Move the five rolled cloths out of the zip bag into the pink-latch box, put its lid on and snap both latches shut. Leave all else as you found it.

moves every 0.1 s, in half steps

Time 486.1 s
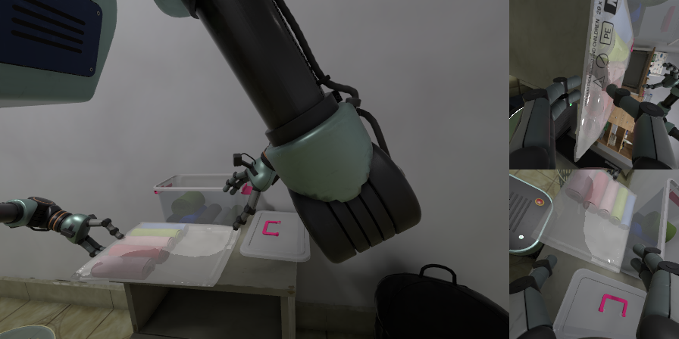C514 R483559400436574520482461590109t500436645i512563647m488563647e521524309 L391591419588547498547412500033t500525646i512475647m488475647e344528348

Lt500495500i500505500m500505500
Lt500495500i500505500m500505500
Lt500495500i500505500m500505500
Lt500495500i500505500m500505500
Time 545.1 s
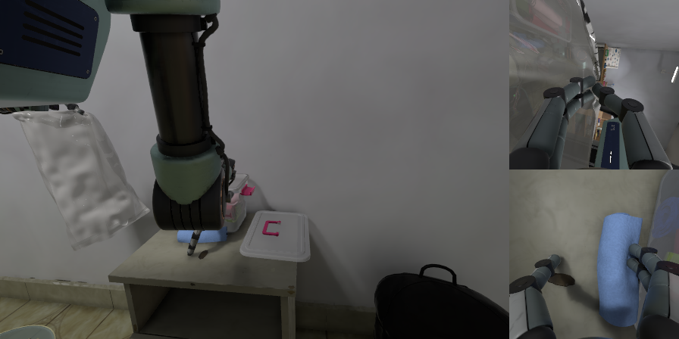C514 R450592421460591505499494600097t500442646i512556647m488556646e474531339 L382497421597525498525403499000t500505647i512494648m488494648e321516350

Rt500503500i500496500m500494500
Rt500503500i500496500m500494501
Rt500503500i500496500m500494501
Rt500503500i500495500m500495500
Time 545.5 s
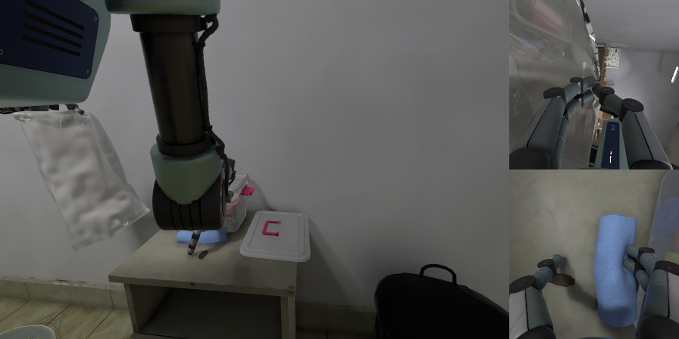C514 R450592421460591505499494600089t500445646i512552647m488550647e474531339 L382497421597525498525403499000t500505647i512494648m488494648e321516350

Rt500503500i500495500m500496500
Rt500504500i500495500m500495500
Rt500504500i500495500m500495500
Rt500504500i500495500m500495500
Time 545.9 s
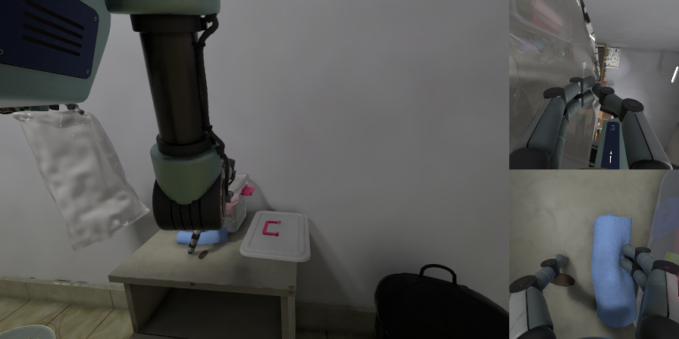C514 R450592421460591505499494600079t500449646i512546647m488545647e474531339 L382497421597525498525403499000t500505647i512494648m488494648e321516350

Rt500504500i500495500m500495500
Rt500504500i500495500m500495500
Rt500504500i500495500m500495500
Rt500504500i500495500m500495500
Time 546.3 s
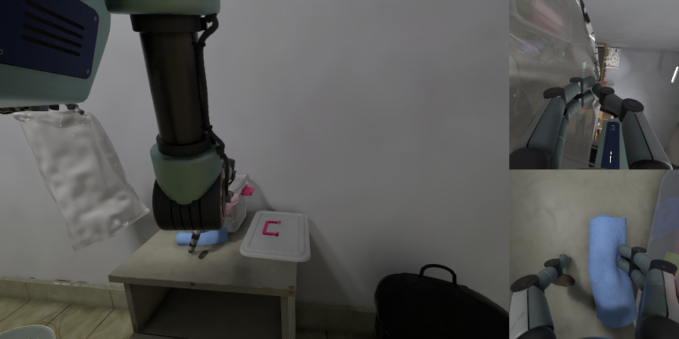C514 R450592421460591505499494600069t500454646i512540647m488541647e474531339 L382497421597525498525403499000t500505647i512494648m488494648e321516350

Rt500503500i500495500m500495500
Rt500504500i500495500m500495500
Rt500505500i500495500m500495500
Rt500505500i500495500m500495500
